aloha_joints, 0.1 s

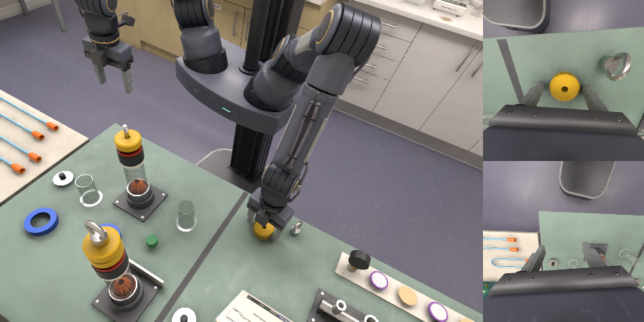R joints -26 27 -12 101 -16 59 8, 443 -129 242, 0 0 -100, -29 96 0, 74. L joints 25 42 -9 105 -27 25 -7, 399 393 20, 0 0 -100, -1 100 0, 78. Torso joints 571. Camera 824 531 762, -58 -34 -74, -61 78 12
[0.429, 0.730, -0.158, 1.837, -0.466, 0.439, -0.114, 0.71, -0.457, 0.475, -0.208, 1.763, -0.283, 1.028, 0.134, 0.67, 0.571]

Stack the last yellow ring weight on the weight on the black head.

[0.432, 0.736, -0.160, 1.836, -0.468, 0.431, -0.114, 0.71, -0.457, 0.474, -0.208, 1.764, -0.283, 1.028, 0.134, 0.67, 0.571]
